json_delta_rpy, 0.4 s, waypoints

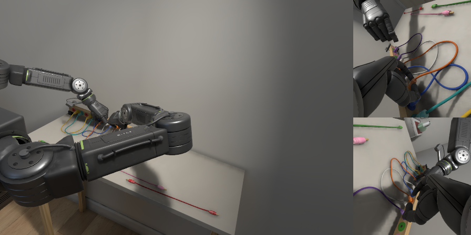R 566 -86 77, 49 3 -87, 0 100 4, 10, tips 15 23 90, 14 56 91, 5 37 62, -8 34 55, -18 33 50. L 606 38 34, 22 -3 -98, 6 100 -2, 2, tips 14 -28 91, 16 -47 92, 6 -37 55, -8 -36 49, -18 -34 45. Base. Camera -144 -527 647, 84 23 -50, 35 -92 16

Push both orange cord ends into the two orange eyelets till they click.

{"right": {"position": {"x": 0.1, "y": 0.1, "z": -0.2}, "thumb": {"thumb_x": 0.2, "thumb_y": -0.5, "thumb_z": 0.0}, "index": {"index_x": 0.0, "index_y": 0.3, "index_z": -0.1}, "middle": {"middle_x": -0.8, "middle_y": -0.1, "middle_z": -0.2}, "ring": {"ring_x": -0.1, "ring_y": -0.6, "ring_z": -0.2}, "little": {"little_x": -0.5, "little_y": -0.1, "little_z": -0.4}}, "left": {"position": {"x": 3.0, "y": 0.2, "z": -0.2}, "grip": 0.00, "thumb": {"thumb_x": 0.6, "thumb_y": -3.9, "thumb_z": -1.8}, "index": {"index_x": 0.7, "index_y": 4.4, "index_z": -3.0}, "middle": {"middle_x": 0.0, "middle_y": 0.1, "middle_z": 0.0}, "ring": {"ring_x": -0.1, "ring_y": -0.1, "ring_z": 0.0}, "little": {"little_x": 0.3, "little_y": 0.0, "little_z": 0.0}}, "base": {"forward": 0.1, "left": 0.0, "turn_left": 0.0}}
